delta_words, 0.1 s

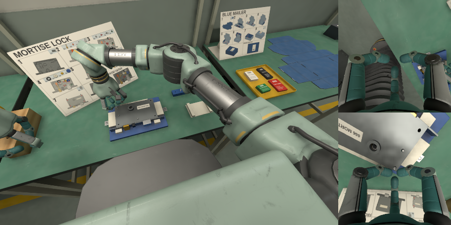R -247 472 372, 0 100 0, -96 0 -29, 12, tips 0 -14 132, 12 7 132, -12 7 133. L -405 367 141, 0 100 0, -33 0 94, 25, tips 0 21 132, 18 -10 133, -18 -10 133. Base. Camera 537, 0 82 57, 100 0 0

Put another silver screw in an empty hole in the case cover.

R right 26 up 11 away 12 ccw 4 open 3t500498501i501501501m498501500 L tipaway 0 open 1t500500500i501501500m500501500 B500500500
